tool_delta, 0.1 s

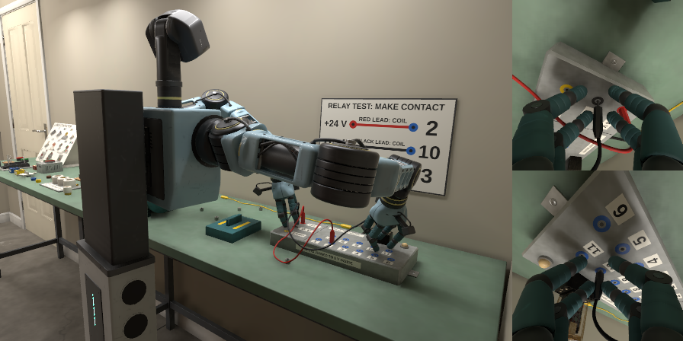R 333 343 844, 1 91 41, -97 10 -21, 24, tips 19 -20 131, 19 20 131, -19 12 132, -19 -11 133. L 114 346 1012, 27 96 3, 14 -7 99, 24, tips 19 20 131, 19 -20 131, -19 -13 131, -19 20 131. Base. Camera 413, 0 19 98, 100 -2 0

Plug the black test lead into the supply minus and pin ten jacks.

R500500501500500500501i500499500m500485494r500516494 L500501500t500500500i500500501m500500500r500500500
